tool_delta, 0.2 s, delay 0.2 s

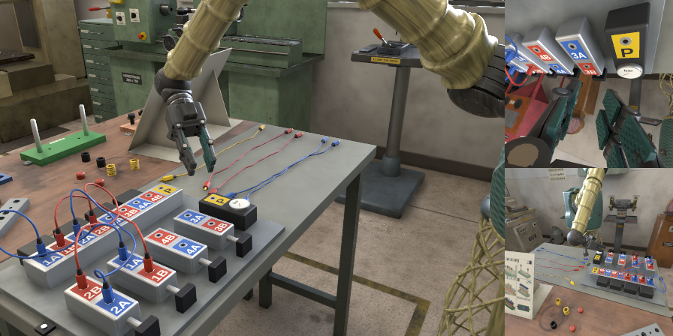R -118 389 874, 34 59 -74, 91 1 42, 33. Camera 548, 0 42 91, 100 1 0

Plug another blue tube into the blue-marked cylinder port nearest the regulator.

R524533483528488518500
